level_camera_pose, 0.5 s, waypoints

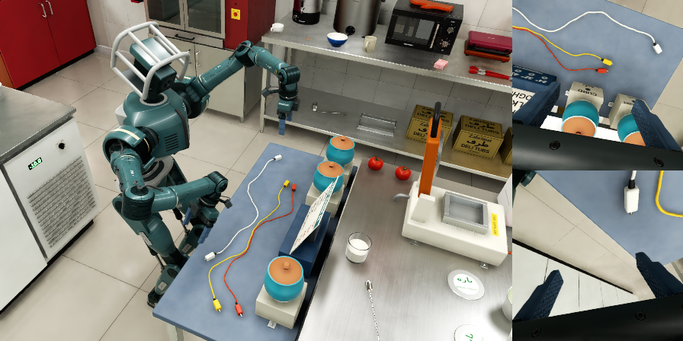R -179 1078 937, -40 87 -30, 61 0 -79, 96. L 149 834 1276, 2 100 0, 33 -1 94, 94. Base. Camera 1183, 3 64 77, 100 -4 0
R455770484460587470561500421096 L537709569502600500533499594094 B500500500

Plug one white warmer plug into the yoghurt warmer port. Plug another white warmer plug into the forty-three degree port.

R473783477461587469561500421038 L537736591522597507497494600038
